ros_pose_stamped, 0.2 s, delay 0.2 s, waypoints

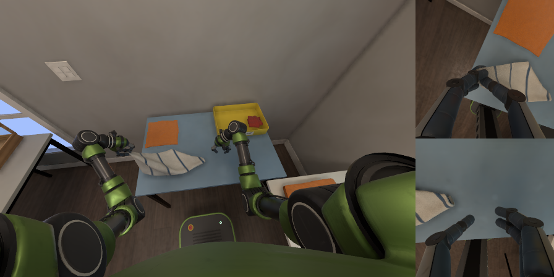R 518 -152 911, 0 0 -100, 0 -100 0, 36, tips 0 -27 146, 12 26 147, -12 26 147. L 545 383 996, 17 0 -98, 33 -94 6, 0, tips 0 0 144, 12 -2 148, -12 -17 145. Base. Head -8 56. Camera 104 -9 1698, 55 -8 -83, -14 -99 0
right_pose: {position: {x: 0.5183, y: -0.1516, z: 0.9114}, orientation: {x: 1.000, y: 0.002, z: -0.001, w: 0.002}}
right_gripper: {position: 0.0361}
right_thumb: {thumb_x: 0.0000, thumb_y: -0.0269, thumb_z: 0.1456}
right_index: {index_x: 0.0115, index_y: 0.0262, index_z: 0.1470}
right_middle: {middle_x: -0.0115, middle_y: 0.0265, middle_z: 0.1471}
left_pose: {position: {x: 0.5451, y: 0.3825, z: 0.9959}, orientation: {x: 0.982, y: 0.170, z: 0.086, w: 0.016}}
left_gripper: {position: 0.0000}
left_thumb: {thumb_x: 0.0000, thumb_y: 0.0003, thumb_z: 0.1438}
left_index: {index_x: 0.0115, index_y: -0.0025, index_z: 0.1477}
left_middle: {middle_x: -0.0115, middle_y: -0.0168, middle_z: 0.1453}
base: {forward: 0.0000, left: 0.0000, turn_left: 0.000}
head: {pan: -0.138, tilt: 0.978}

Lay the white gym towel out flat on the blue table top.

right_pose: {position: {x: 0.5258, y: -0.0978, z: 0.8811}, orientation: {x: 1.000, y: -0.004, z: 0.000, w: 0.001}}
right_gripper: {position: 0.0434}
right_thumb: {thumb_x: 0.0000, thumb_y: -0.0304, thumb_z: 0.1456}
right_index: {index_x: 0.0115, index_y: 0.0297, index_z: 0.1470}
right_middle: {middle_x: -0.0115, middle_y: 0.0290, middle_z: 0.1471}
left_pose: {position: {x: 0.5453, y: 0.3826, z: 0.9960}, orientation: {x: 0.982, y: 0.170, z: 0.086, w: 0.017}}
left_thumb: {thumb_x: 0.0000, thumb_y: -0.0083, thumb_z: 0.1390}
left_index: {index_x: 0.0115, index_y: 0.0097, index_z: 0.1419}
left_middle: {middle_x: -0.0115, middle_y: -0.0140, middle_z: 0.1441}
head: {pan: -0.150, tilt: 0.972}
